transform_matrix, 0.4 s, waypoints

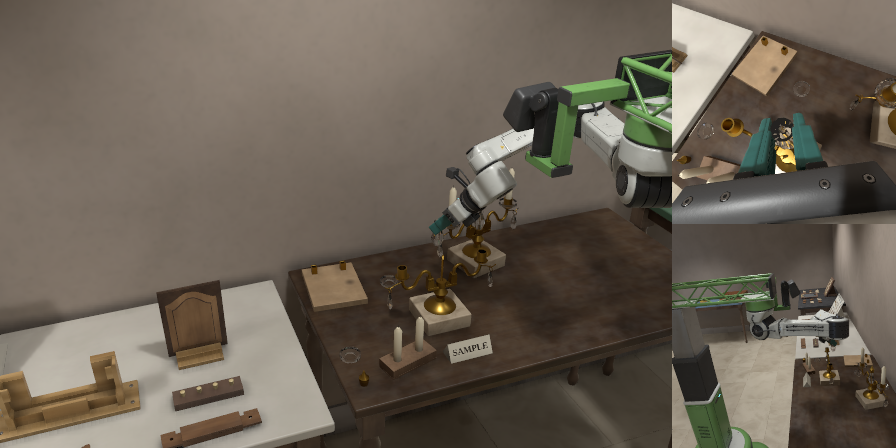R 711 287 1064, 54 38 -75, 58 -81 0, 24. Base. Camera -653 1020 1947, 83 -27 -49, -33 -94 -3
matrix: 0.610 0.582 0.538 0.711 0.438 -0.813 0.383 0.287 0.660 0.001 -0.751 1.064; gripper: 0.024
base: 0.000 0.000 0.000

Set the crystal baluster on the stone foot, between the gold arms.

matrix: 0.583 0.630 0.513 0.680 0.474 -0.776 0.415 0.284 0.660 0.001 -0.751 1.063; gripper: 0.019
